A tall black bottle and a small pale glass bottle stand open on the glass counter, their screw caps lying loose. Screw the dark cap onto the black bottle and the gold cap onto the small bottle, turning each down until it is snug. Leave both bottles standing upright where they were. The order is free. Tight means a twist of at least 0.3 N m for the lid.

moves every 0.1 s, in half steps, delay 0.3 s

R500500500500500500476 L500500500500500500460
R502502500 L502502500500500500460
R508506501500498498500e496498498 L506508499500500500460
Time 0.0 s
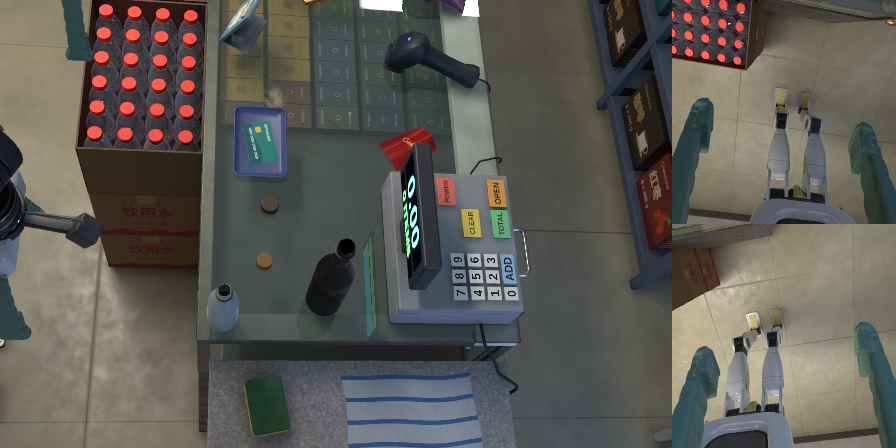C565 R445728327500600500504500400124e392652277 L449736423500600500504500400124e394655473

R524520503503494490500e500508484 L519524494500504498460
R543536507508490483500e512524465 L533544490499506496460
R567560508511484475500e525542449 L552570486499508494467
R591572511516480468500e534560436 L571586483499510490500
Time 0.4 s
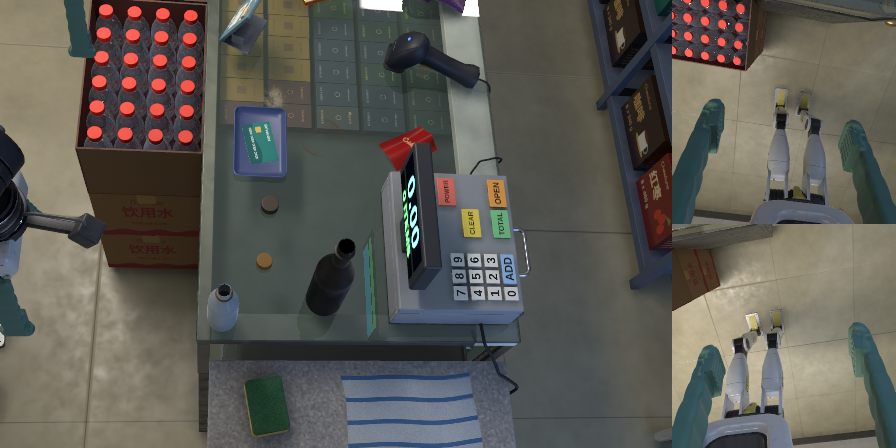C565 R448729328503600501506501400101e391652277 L451738423501600500503500400093e396655473

R603586515519476462500 L581604480500512488500
R609586518519476460500 L585606478498514488500
R607586517519476458500 L583606478498514488500e565578494
R606586519519474458500 L583606480496514487500e560578489
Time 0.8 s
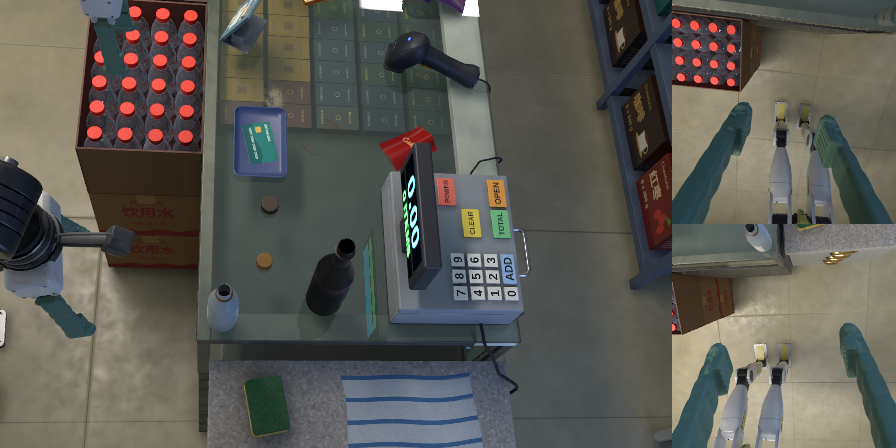C565 R465744330523597512521507402100e399664265 L464756419506600499496500400060e406665471

R604586519519474458500 L583608480498512488500e558588485
R607586517520476456500e530600451 L585606480498512486500e551588482
R603594515519476458500 L583614480498514488500
R611570518520474454500 L592592477496514483500
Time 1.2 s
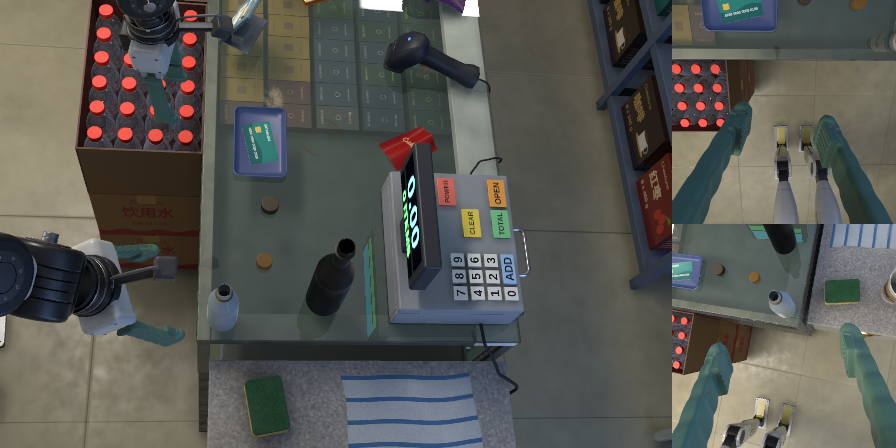C565 R487762335545584530541511409100e407682254 L482778415514599496486498401060e419681466

R599598512517476460500e534622482 L579620480498512488500
R601584513519476458500e533616494 L583610480498512486500e531602462
R589568511517480462500 L583600480498512486500
R569562509514484469500 L573600483500512488500
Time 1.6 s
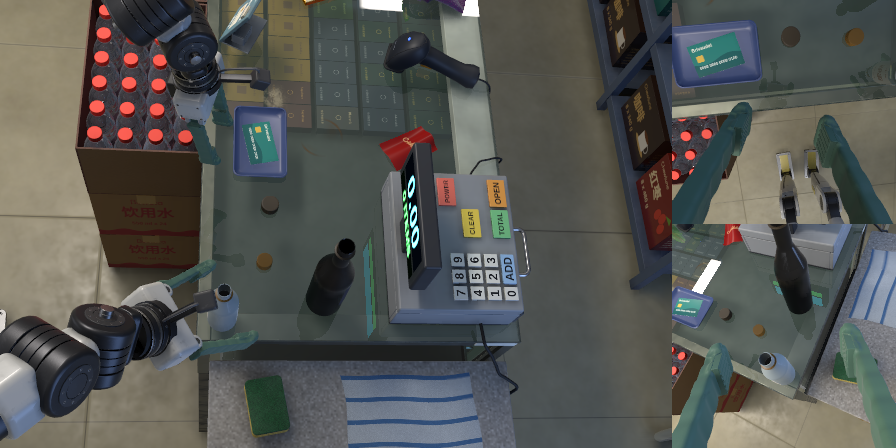C565 R509781338558565549559507420100e414705249 L499802411520598493476498403060e428701459

R545534508511488477500 L560572487500510488500
R522518505506494487500 L539550491499506492500
R508506503503498492500 L523528497499504494500e502540486
L510512497
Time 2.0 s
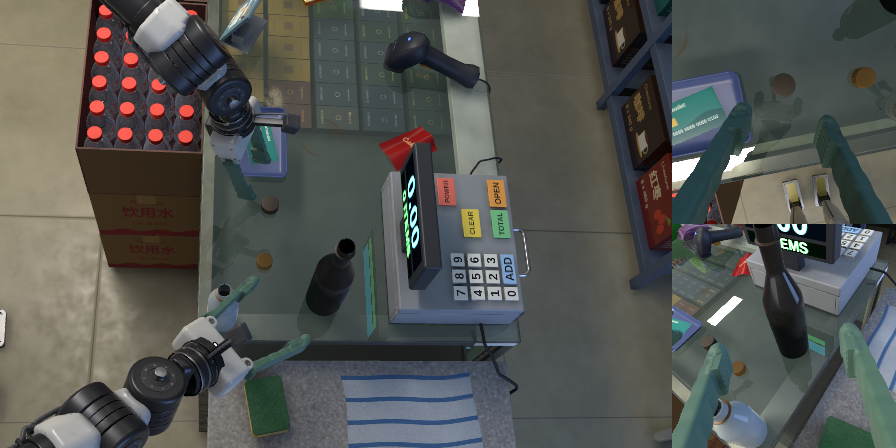C565 R525794340563547562570501428100e420723252 L515821407527596490468499405060e432720448

hold
hold
hold
hold
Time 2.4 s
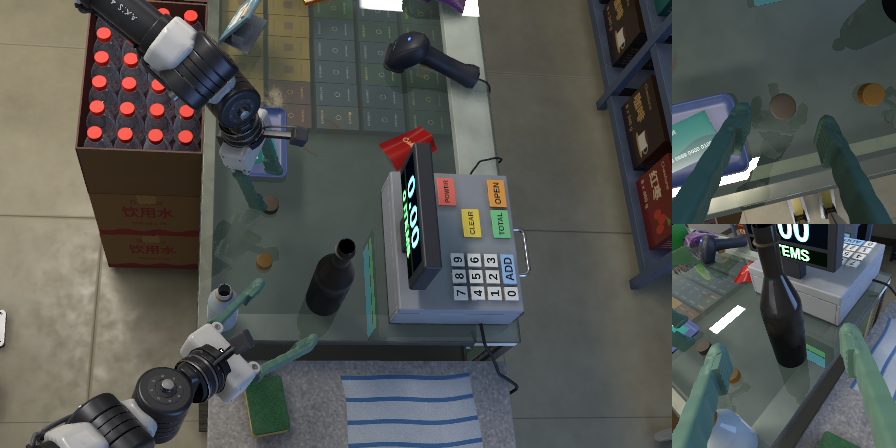C565 R526794341564544563570500429100e420725252 L518825406529595489466500406060e432726446

L500500500
L502506500
L502516498500500500488
L506532497
L510544497
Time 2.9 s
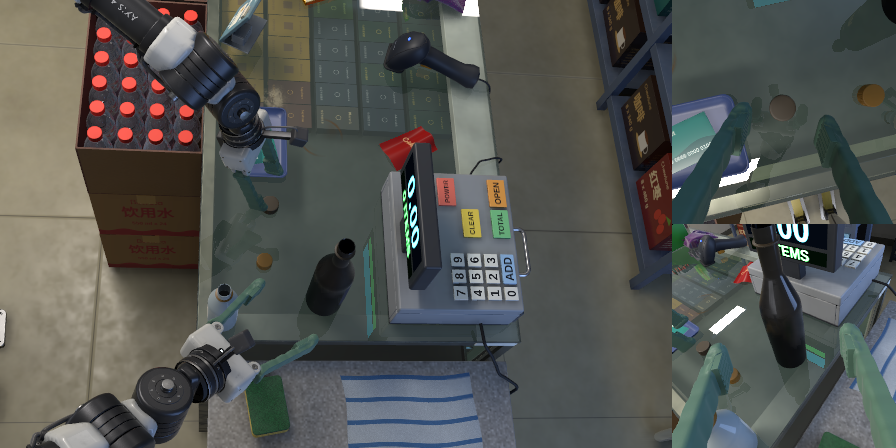C565 R525794341564544563570500429100e420725252 L518825406529595489466500406060e432726446

L511552495
L512550498
L510538497
L506524499500500498460
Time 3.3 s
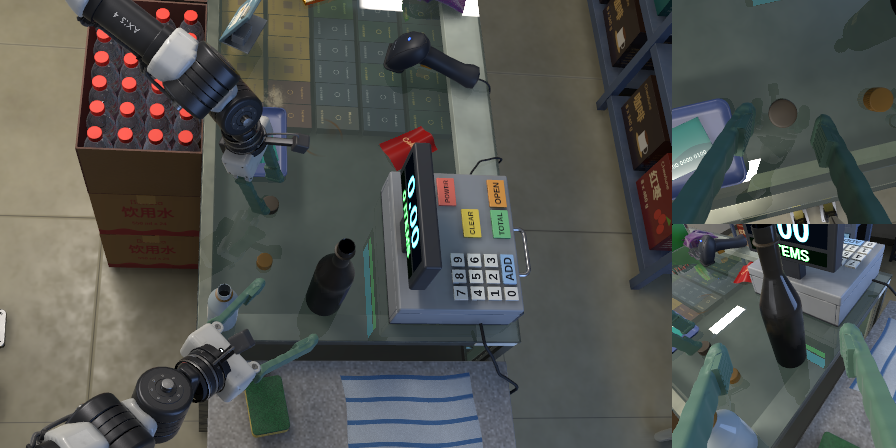C565 R526795341564544563570500429100e420725252 L519832406529595489466500406048e431734440

L502510498500498498460
L502504500500498500460
R500500500 L500502500500500500500
R500500500500500500492 L500498500
